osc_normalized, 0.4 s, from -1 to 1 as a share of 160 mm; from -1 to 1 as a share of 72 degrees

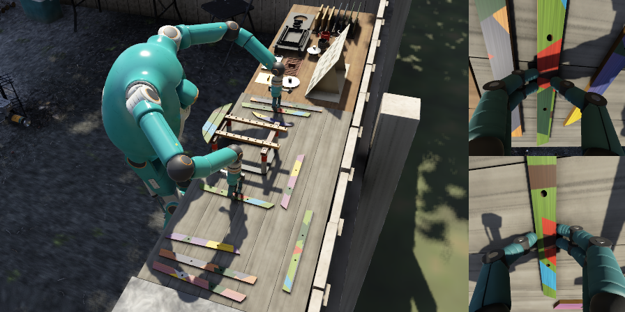R 372 -291 737, -1 -3 -100, 30 95 -3, 27, tips 0 -23 145, 12 22 146, -12 21 147. L 541 330 739, -1 -5 -100, -20 -98 5, 16, tips 0 13 143, 12 -20 146, -12 -20 146. Base. Camera 504 -1520 2134, -7 72 -69, 100 8 -2

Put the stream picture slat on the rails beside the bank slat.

[0.000, 0.000, 0.000, 0.000, 0.000, 0.000, 0.99, 0.000, 0.170, -0.095, 0.000, -0.135, -0.060, 0.000, -0.121, -0.062, 0.000, 0.000, 0.000, 0.000, 0.000, 0.000, 0.98, 0.000, 0.000, 0.000, 0.000, 0.000, 0.000, 0.000, 0.000, 0.000, 0.000, 0.000, 0.000]
